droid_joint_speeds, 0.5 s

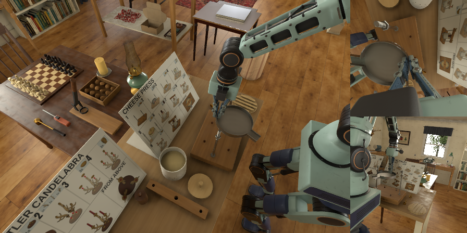R joints 12 14 14 116 -4 50 -86, 441 8 209, 1 1 -100, 100 1 1, 5. Torso joints 346. Base. Camera 392 502 833, 26 -53 -80, -92 -39 -3

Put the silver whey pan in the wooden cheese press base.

[-0.04, 0.37, 0.08, -0.04, -0.20, -0.30, -0.39, 1.00, 0.000, 0.000, 0.000, 0.000]
